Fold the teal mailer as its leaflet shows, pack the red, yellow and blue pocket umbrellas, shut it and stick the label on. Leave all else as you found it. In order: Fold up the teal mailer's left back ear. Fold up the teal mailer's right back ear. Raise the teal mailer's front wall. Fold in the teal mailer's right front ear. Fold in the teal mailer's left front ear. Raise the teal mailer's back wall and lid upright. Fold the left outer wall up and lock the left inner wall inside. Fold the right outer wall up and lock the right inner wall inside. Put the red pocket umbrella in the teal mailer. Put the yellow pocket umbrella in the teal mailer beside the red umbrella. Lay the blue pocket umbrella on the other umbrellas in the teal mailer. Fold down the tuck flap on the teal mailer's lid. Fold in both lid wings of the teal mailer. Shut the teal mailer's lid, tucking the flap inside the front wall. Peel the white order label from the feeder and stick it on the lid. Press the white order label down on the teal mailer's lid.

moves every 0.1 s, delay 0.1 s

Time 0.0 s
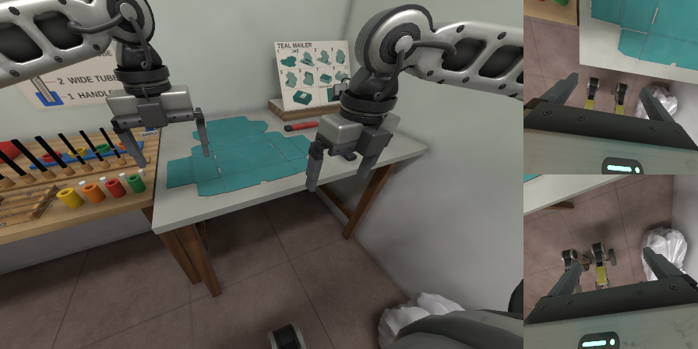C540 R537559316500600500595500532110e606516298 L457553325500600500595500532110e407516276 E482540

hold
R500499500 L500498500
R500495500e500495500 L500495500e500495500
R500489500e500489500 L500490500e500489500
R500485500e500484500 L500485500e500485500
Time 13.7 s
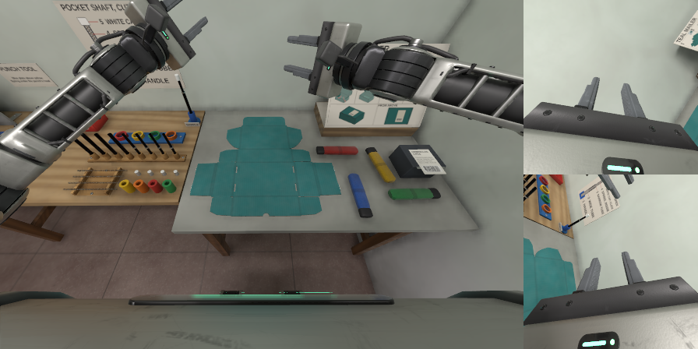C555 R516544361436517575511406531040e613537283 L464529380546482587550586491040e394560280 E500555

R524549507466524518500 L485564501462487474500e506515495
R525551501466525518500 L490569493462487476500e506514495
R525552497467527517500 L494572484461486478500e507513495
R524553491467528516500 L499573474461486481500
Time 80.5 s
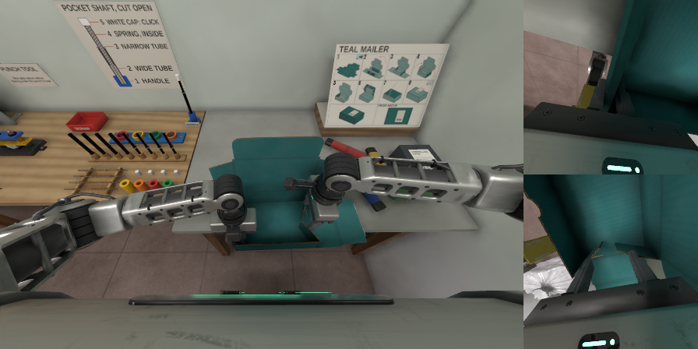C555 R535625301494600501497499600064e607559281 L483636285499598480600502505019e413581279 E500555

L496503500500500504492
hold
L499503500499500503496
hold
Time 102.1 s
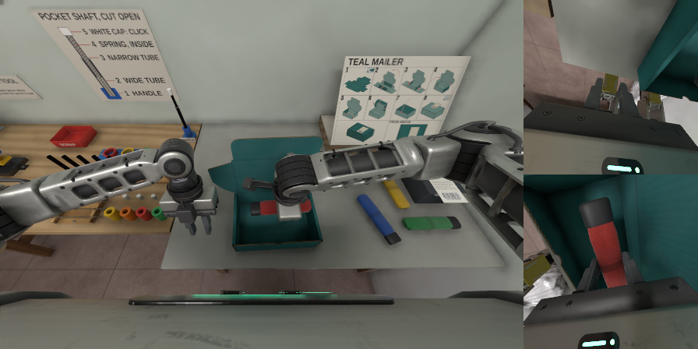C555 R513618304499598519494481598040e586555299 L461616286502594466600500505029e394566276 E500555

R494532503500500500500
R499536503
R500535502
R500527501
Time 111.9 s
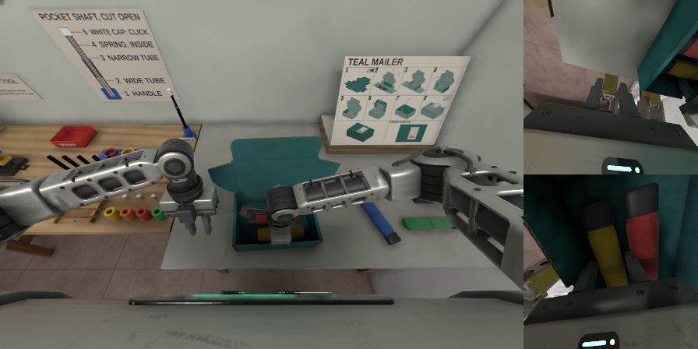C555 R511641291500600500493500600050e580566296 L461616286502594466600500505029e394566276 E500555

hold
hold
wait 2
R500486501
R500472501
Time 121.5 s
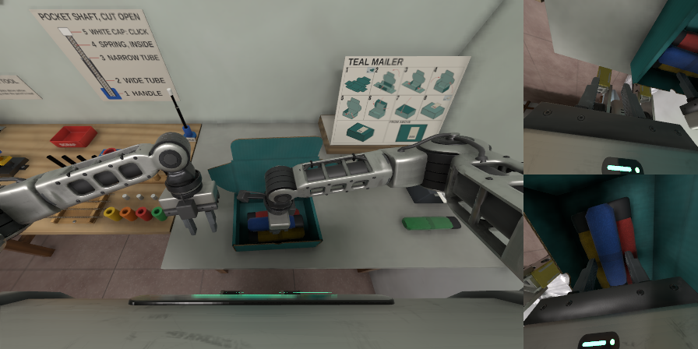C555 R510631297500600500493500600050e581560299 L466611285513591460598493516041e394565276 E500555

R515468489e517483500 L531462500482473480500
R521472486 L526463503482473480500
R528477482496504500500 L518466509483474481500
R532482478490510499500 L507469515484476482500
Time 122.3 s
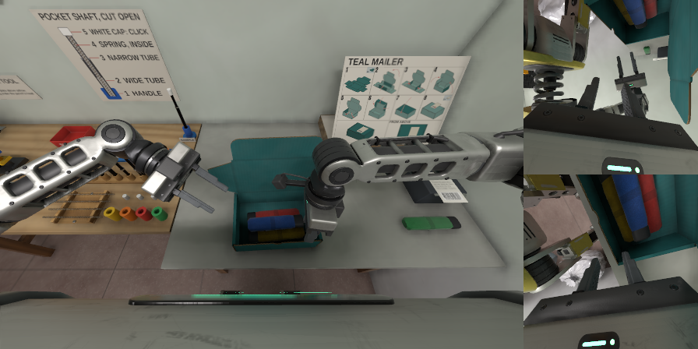C555 R530609283498597476518524595040e603549290 L478583294586538466545477587041e383564259 E500555

R521484493472527498500 L490485541483474481500
R518482498472527499500 L497486543484477483500
R515482504473527499500 L503488538489484488500e512519501
R512481508473527498500 L506491529494491493500e513518506
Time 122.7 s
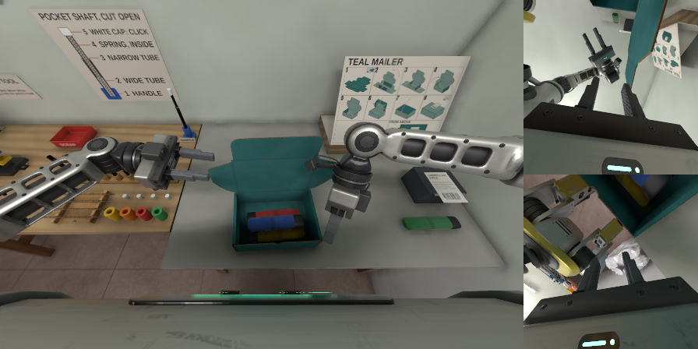C555 R540602280482579442553558562040e613547280 L473576311600506497503495600041e382566251 E500555

R509481512473527498500 L505495515
R507482516473527499500 L502499505500499499500
R505482518473527499500e504499494
R505482519472527498500e504498494
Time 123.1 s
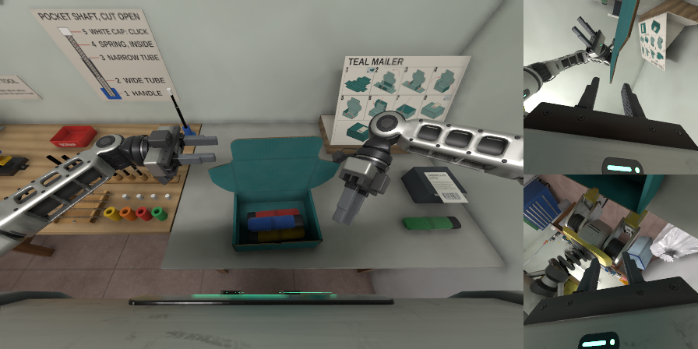C555 R544594285456552427570571508040e617547275 L475574319600500505495500600041e386571253 E500555

R504482520473527498500
R504483522473527499500
R504482524473527499500
R503483526473526499500
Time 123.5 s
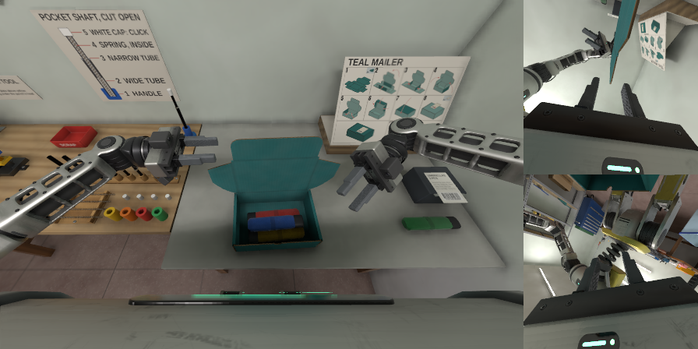C555 R546586294427524436563561451040e619547271 L475574319600500505495500600041e386571253 E500555

R501485527475525499500e507501485
R500487527477524499500e506511481
R497487529477524499500e504519478
R495487533475525498500e502521478
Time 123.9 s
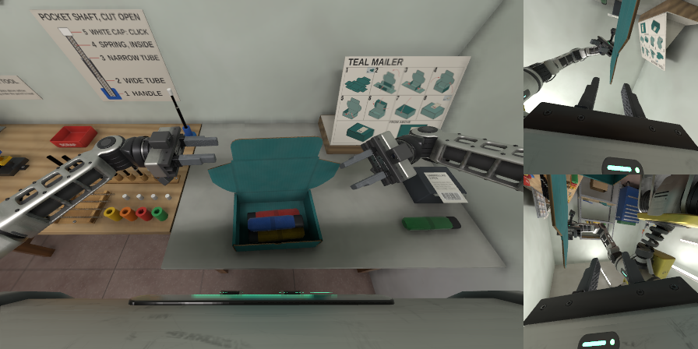C555 R547579306407505463537533413040e622548265 L475574319600500505495500600041e386571253 E500555

R493489534478521499500e499516486
R491491531485515500500e496511498
R492494522492509500500e496507503
hold
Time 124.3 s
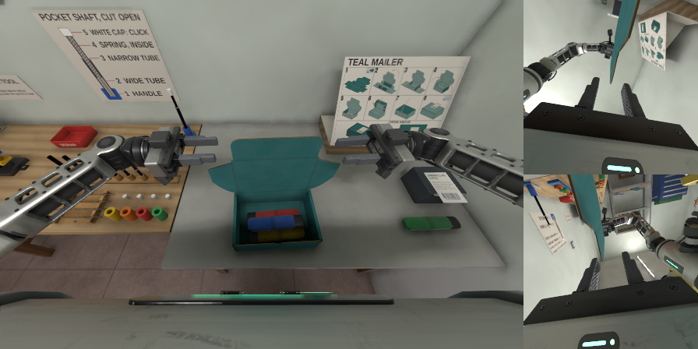C555 R544575320400500492508503400040e621556259 L475574319600500505495500600041e386571253 E500555

R499500501
R500500500
hold
R495500501 L505500501
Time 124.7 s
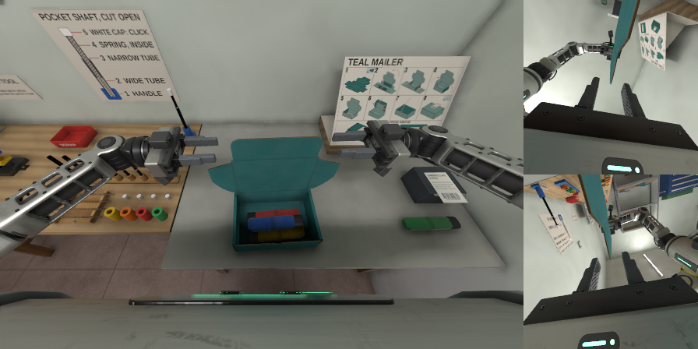C555 R543574323400500495505500400040e621556259 L475574319600500505495500600041e386571253 E500555

R485500502e494510504 L515500504
R477500503e491516505 L522500506
R476500504e490516506 L523500506
R482500503e492512505 L518499505
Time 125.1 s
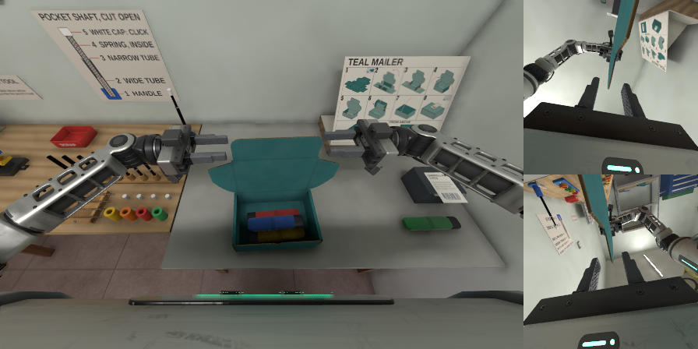C555 R536574324400500495505500400040e619560261 L482574321600500505495500600041e388573256 E500555

R491500501e496506502 L509499502
R498500500500500500460e499502500 L502500500500500500460
hold
hold
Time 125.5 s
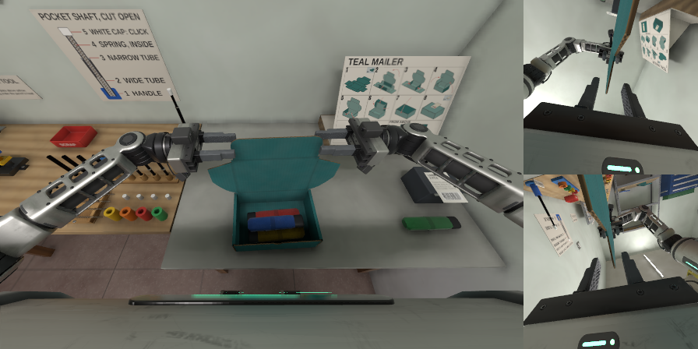C555 R532574324400500495505500400023e617563262 L485574322600500505495500600026e391575259 E500555

hold
hold
hold
R500500497508500500500e499505495 L500501497508499501500
R501501490522500501500e497514486 L500502490521499501500
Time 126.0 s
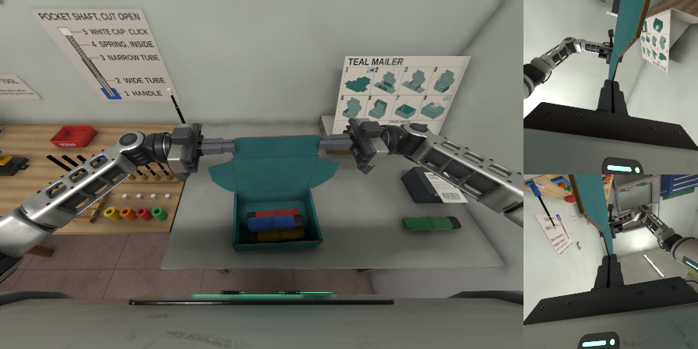C555 R532574324400500495505500400002e617563262 L485574322600500505495500600002e391575259 E500555

R501503483534500501500e493523478 L500504483534500502500
R501506480542500502500e493523476 L500507481542500502500
R501510480546500503500 L500510481546500502500
R501513481549499503500 L500514481549500503500
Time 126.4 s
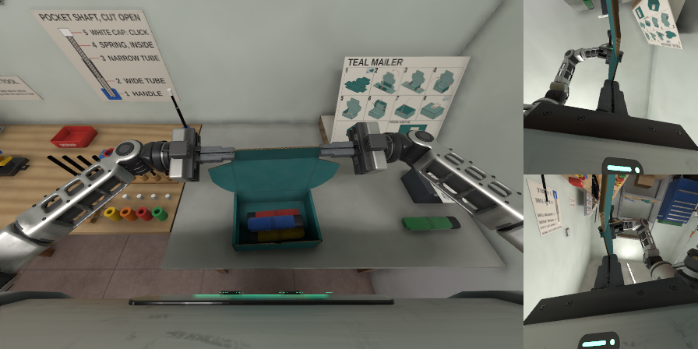C555 R533575318400500495504544410002e615571254 L486575315600500506495455589002e391578252 E500555

R501516484550499502500 L500517484550501503500
R501518488551499502500 L500519489550501503500
R501520493551499502500 L500520494551500503500e516515485
R500521497550499502500 L500521498551500503500
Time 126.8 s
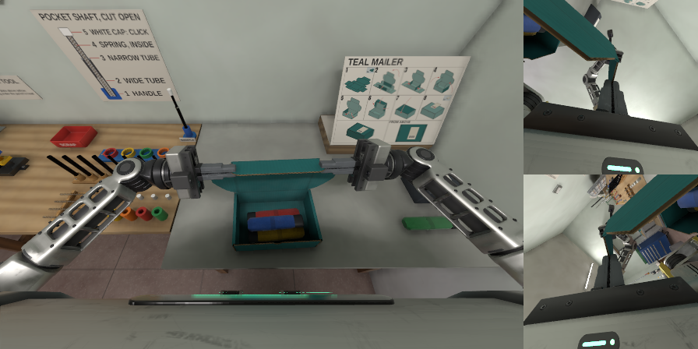C555 R533581311400500495501594465002e611579245 L486581308600499505498406535002e396585243 E500555

R500521501550500502500 L499521502550500503500
R500520505550500502500e481517501 L499520505550500503500
R500518508548500502500e482514505 L499518509548499503500
R500515511545500502500e482512507 L499516511544499503500
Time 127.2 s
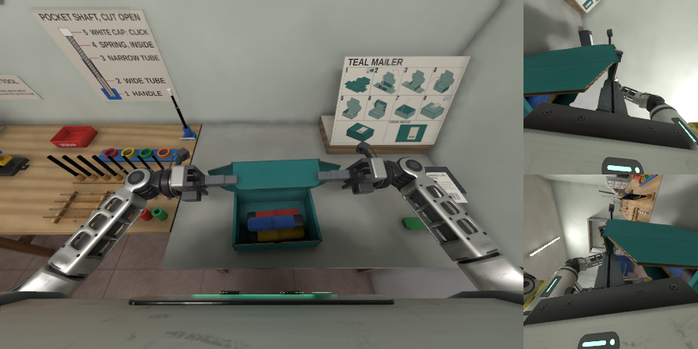C555 R533590311400499495497592540002e602587243 L486590308600499504501409460002e405592239 E500555

R500512511540501501500e484509508 L499512511539499503500
R500509511534501501500e487507507 L499509511534499502500
R500506508524501501500 L499506508524499501500
R500503504 L499503504
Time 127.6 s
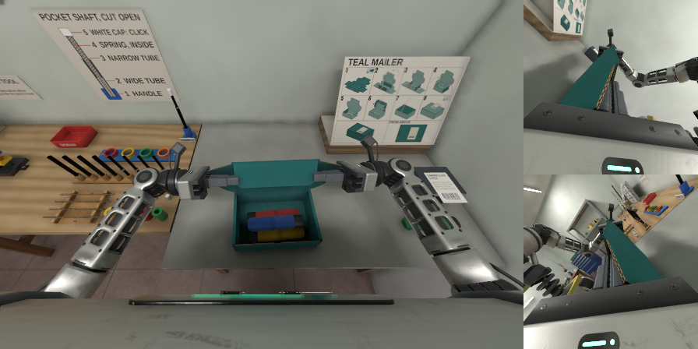C555 R533595315400500494495552585002e595592247 L486595313600500504504448415002e412596241 E500555

R500501502502500500500 L499501502502499500500
R500501501 L499501501
R501500498493500500512 L499500498493500499512
R503497494482500499500 L498497494482500499500
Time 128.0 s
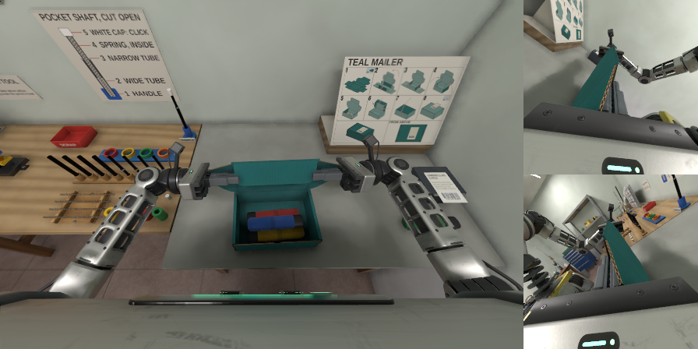C555 R533596316400500494495543590002e594592248 L486596314600500505505457410002e413596242 E500555

R509492494489500499500 L491491494489499499500
R519485499513500501500 L482485496513500500500
R519477505534497503536 L481477502533503501536
R509468510544492505500 L490468509544509500500
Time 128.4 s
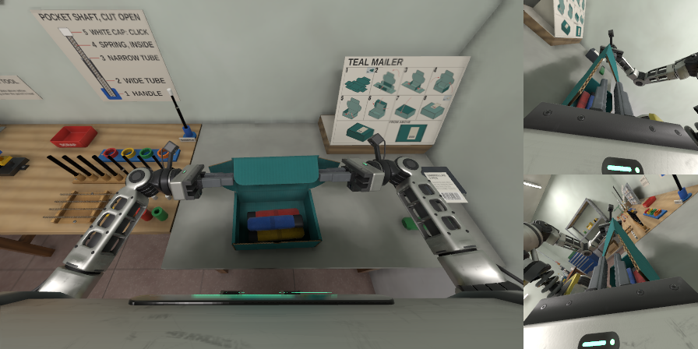C555 R537592315400500495495548588014e597591246 L481592312600500505505453412014e409594239 E500555

R501477510537486505540 L498477510538514499540
R498501505518482503540e493492539 L501501505519518498540
R494518499504482501530e497490531 L506518499504518499531
R489523495500485500500e496493522 L512523496500515500500
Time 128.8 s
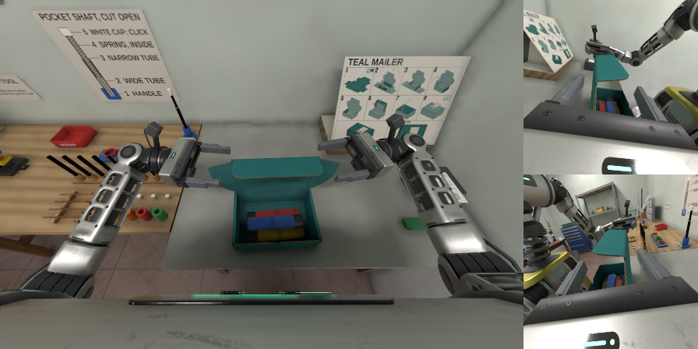C555 R539585318403500475475500597090e594589259 L479585315599500486486500401090e412594252 E500555

R488518494500491500500e495497513 L512519496500509501500
R493509497500496500500e498498505 L507509498500504500500
Re500499502
hold
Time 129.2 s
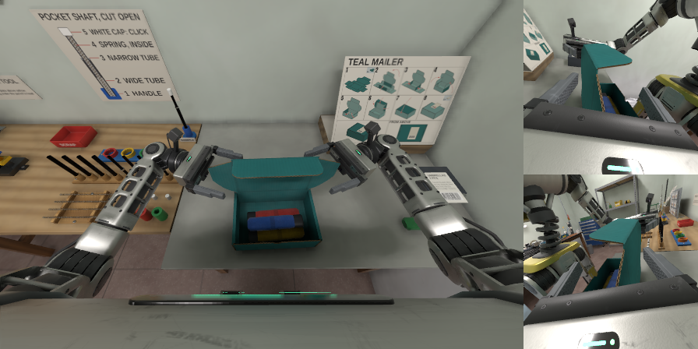C555 R535592316408499461461500592110e592587266 L483592313596500470470501404110e416594259 E500555

hold
hold
R495500500 L506500500
R490500498 L511500500
R491500493500502500500 L509500494500498500500
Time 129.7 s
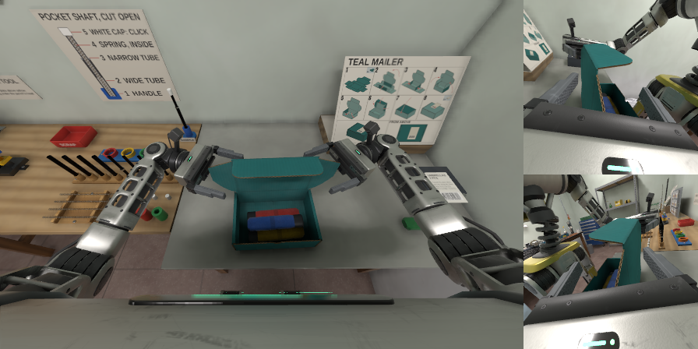C555 R535592316408500461461500592110e592587266 L484592314596500471471501404110e417594259 E500555

R495500488500505500500 L505500489500495501500
R493500487500508500500 L508500487499492500500
R490500490500511500500 L510500490499488499500
R488500492500513501500 L513500493500487500500
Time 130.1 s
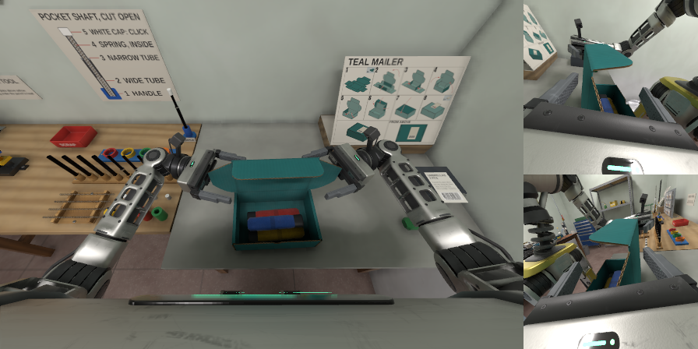C555 R532592312405500468468500595110e594589259 L487592310597500478478500403110e416596252 E500555

R485500492500513501500 L515500494500487500500e501504473
R484500493500512500500 L517500495500488499500
R483500495499510501500 L518500496500490499500
R479500496499508501500 L521500497500493499500
